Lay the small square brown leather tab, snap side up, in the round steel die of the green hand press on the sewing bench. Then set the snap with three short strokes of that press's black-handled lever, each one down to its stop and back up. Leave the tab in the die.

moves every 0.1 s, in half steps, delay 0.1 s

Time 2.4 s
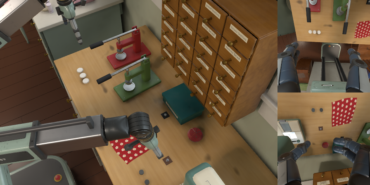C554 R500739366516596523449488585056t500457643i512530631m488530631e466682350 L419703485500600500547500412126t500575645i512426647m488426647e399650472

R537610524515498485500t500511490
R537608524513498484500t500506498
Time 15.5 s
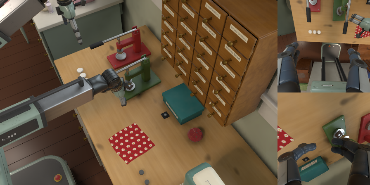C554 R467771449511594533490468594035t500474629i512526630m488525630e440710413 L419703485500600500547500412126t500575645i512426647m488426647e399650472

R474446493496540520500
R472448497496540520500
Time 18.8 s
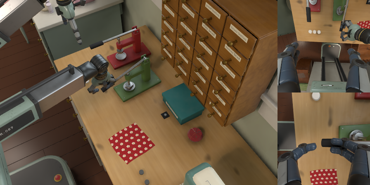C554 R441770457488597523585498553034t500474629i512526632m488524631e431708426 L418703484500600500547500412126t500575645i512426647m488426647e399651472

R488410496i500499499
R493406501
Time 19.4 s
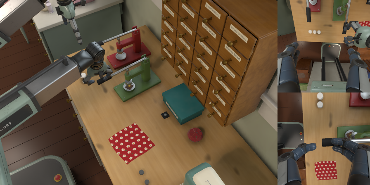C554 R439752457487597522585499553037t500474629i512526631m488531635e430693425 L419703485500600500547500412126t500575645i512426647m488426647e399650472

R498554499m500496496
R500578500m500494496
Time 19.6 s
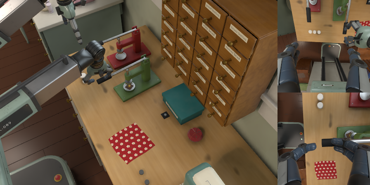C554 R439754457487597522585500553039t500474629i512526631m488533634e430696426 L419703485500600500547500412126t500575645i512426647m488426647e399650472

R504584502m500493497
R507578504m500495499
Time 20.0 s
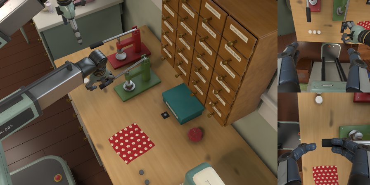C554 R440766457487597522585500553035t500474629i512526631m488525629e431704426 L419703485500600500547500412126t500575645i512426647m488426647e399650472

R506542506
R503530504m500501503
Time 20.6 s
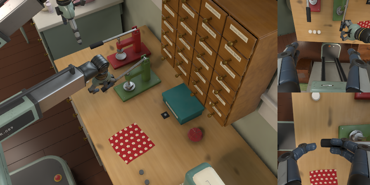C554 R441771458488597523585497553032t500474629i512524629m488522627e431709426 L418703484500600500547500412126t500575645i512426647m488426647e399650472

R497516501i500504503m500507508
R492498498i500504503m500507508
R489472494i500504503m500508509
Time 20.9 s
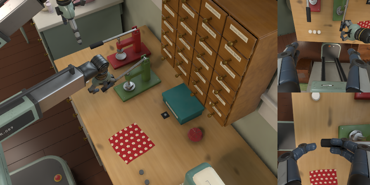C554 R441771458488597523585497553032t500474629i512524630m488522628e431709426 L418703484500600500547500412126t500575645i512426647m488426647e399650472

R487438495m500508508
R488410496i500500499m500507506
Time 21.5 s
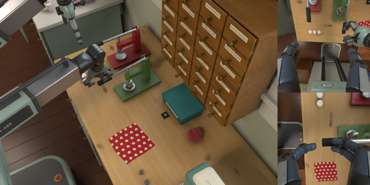C554 R439754456487597522585499553035t500474629i512526631m488526634e430695425 L419703485500600500547500412126t500575645i512426647m488426647e399650472

R499522502m500504500
R498554499m500497496
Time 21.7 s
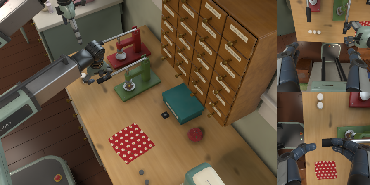C554 R439752457487597522585500553037t500474629i512526630m488531635e430694426 L419703485500600500547500412126t500575645i512426647m488426647e399650472

R500576500m500496496
R504582502m500495496
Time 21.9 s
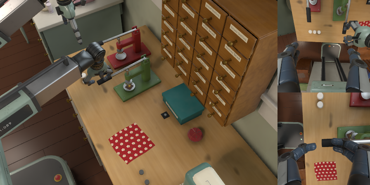C554 R439757457487597522585500553037t500474629i512526630m488529632e430699426 L419703485500600500547500412126t500575645i512426647m488426647e399650472

R507578504m500497499
R508568506
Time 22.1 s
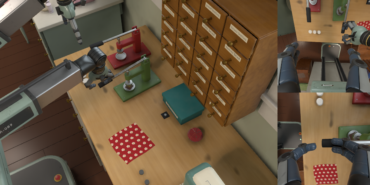C554 R440764457487597522585500553035t500474629i512526630m488525628e431704426 L419703485500600500547500412126t500575645i512426647m488426647e399650472

R508556506
R506544506m500501503
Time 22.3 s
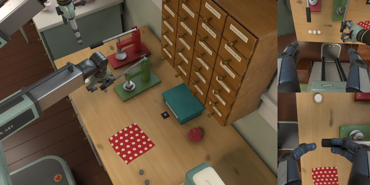C554 R441769458487597522585499553034t500474629i512525630m488524627e431708427 L419703485500600500547500412126t500575645i512426647m488426647e399650472

R503530504i500501501m500501504
Rm500503506
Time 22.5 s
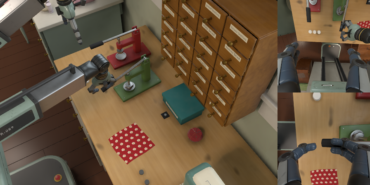C554 R441771458487597522585499553032t500474629i512524629m488522626e432709427 L419703485500600500547500412126t500575645i512426647m488426647e399650472

Ri500503503m500504507
Rm500505507
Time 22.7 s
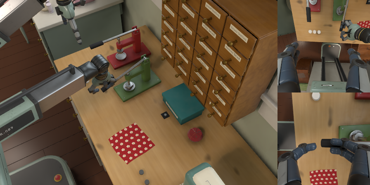C554 R441772458488597523585498553032t500474629i512523629m488522626e431709426 L418703484500600500547500412126t500575645i512426647m488426647e399650472

Rm500506508
R498516499i500504504m500507509
R495498497m500508509
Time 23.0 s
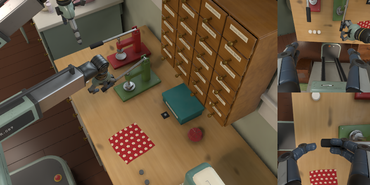C554 R441771458489597523585497553032t500474629i512523629m488522627e431709426 L418703484500600500547500412126t500575645i512426647m488426647e399650472

R489472494i500505503m500509509
R487438495i500504502m500509508
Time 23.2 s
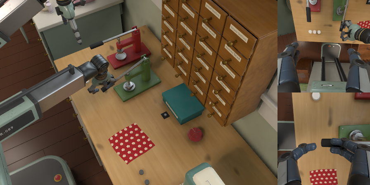C554 R441771458488597523585498553034t500474629i512526632m488523630e431708426 L418703485500600500547500412126t500575645i512426647m488426647e399650472

R488410496i500500499
R493402501i500498498m500508504
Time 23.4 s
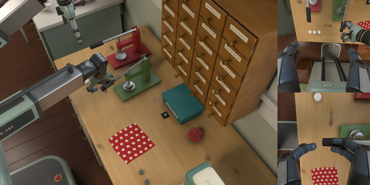C554 R440764457487597522585499553035t500474629i512528633m488524633e430701425 L419703485500600500547500412126t500575645i512426647m488426647e399650472

R499404502
R503412490m500508502
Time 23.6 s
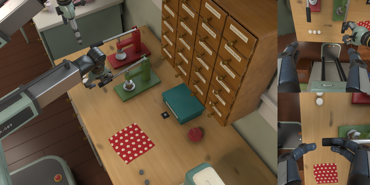C554 R439756456487597522585499553036t500474629i512527631m488526634e430694425 L419703485500600500547500412126t500575645i512426647m488426647e399650472

R507418470m500505501
R511430445m500498497
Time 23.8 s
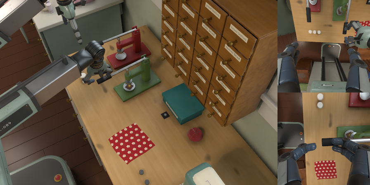C554 R439748456487597522585500553038t500474629i512526631m488531636e430688424 L419703485500600500547500412126t500575645i512426647m488426647e399650472

R515440426m500494495
R516450420
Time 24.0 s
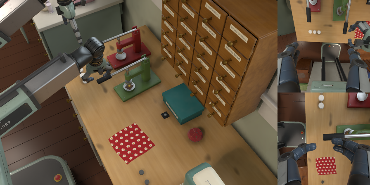C554 R441742451487597522585500553037t500474629i512526631m488530634e431684418 L419703485500600500547500412126t500575645i512426647m488426647e399650472

R516456420
R512466436
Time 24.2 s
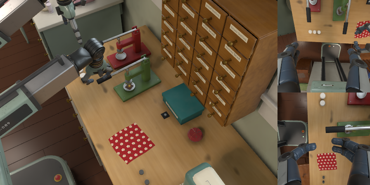C554 R442739445486597522585500553036t500474629i512526631m488527631e431682415 L419703485500600500547500412126t500575645i512426647m488426647e399650472

R508478456
R503488477
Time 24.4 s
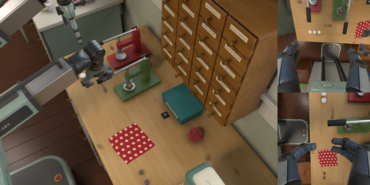C554 R443735438486597522585500553035t500474629i512526631m488526631e432679408 L419703485500600500547500412126t500575645i512426647m488426647e399650472

hold
hold
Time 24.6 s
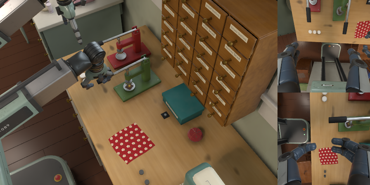C554 R443734436486597522585500553035t500474629i512526631m488526631e432678407 L419703485500600500547500412126t500575645i512426647m488426647e399650472

hold
hold
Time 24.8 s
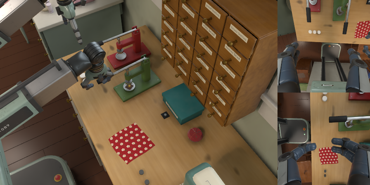C554 R443734436486597522585500553035t500474629i512526631m488526631e432678407 L419703485500600500547500412126t500575645i512426647m488426647e399650472

hold
hold
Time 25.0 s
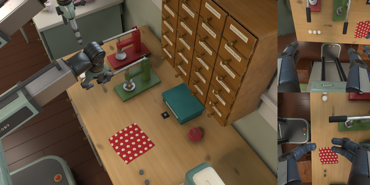C554 R443734436486597522585500553035t500474629i512526631m488526631e432678407 L419703485500600500547500412126t500575645i512426647m488426647e399650472

hold
hold
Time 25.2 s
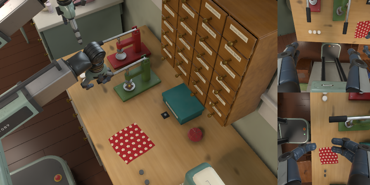C554 R443734436486597522585500553035t500474629i512526631m488526631e432678407 L419703485500600500547500412126t500575645i512426647m488426647e399650472

hold
hold
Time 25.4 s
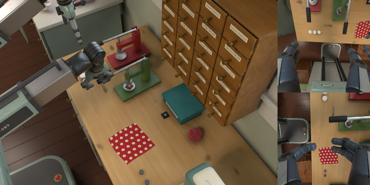C554 R443734436486597522585500553035t500474629i512526631m488526631e432678407 L419703485500600500547500412126t500575645i512426647m488426647e399650472

done
